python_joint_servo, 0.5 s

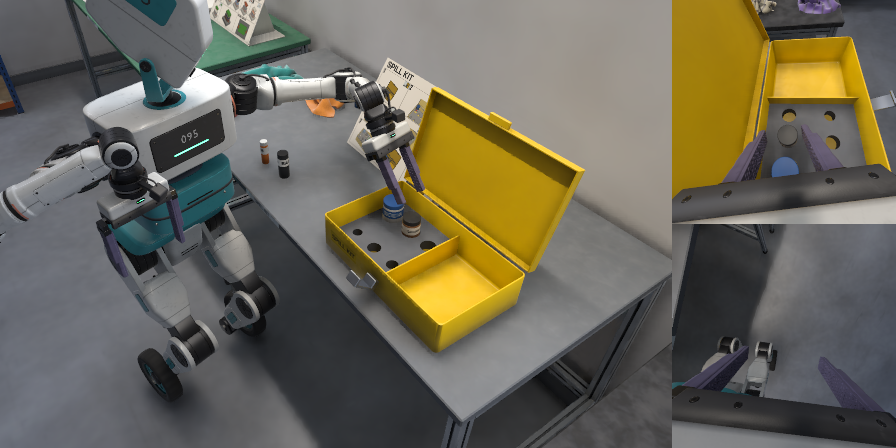R joints 114 60 -80 121 -63 109 -113, 332 -248 198, 0 0 -100, 0 -100 0, 128. L joints 77 63 -57 106 69 -83 35, 574 333 150, 58 -3 -82, -5 -100 0, 64. Torso joints 252. Base. Camera 1190 -594 994, -52 55 -65, 73 68 -1
right.servo_j([1.990, 1.045, -1.396, 2.114, -1.091, 1.903, -1.972])
right.gripper.move(0.128)
left.servo_j([1.336, 1.101, -0.995, 1.857, 1.198, -1.457, 0.619])
left.gripper.move(0.064)
torso.move(0.252)
base.move(0.000, 0.000, 0.000)

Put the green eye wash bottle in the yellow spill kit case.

right.servo_j([1.987, 1.047, -1.397, 2.117, -1.094, 1.900, -1.972])
left.servo_j([1.406, 1.350, -0.912, 2.078, 1.351, -1.581, 0.736])
torso.move(0.253)
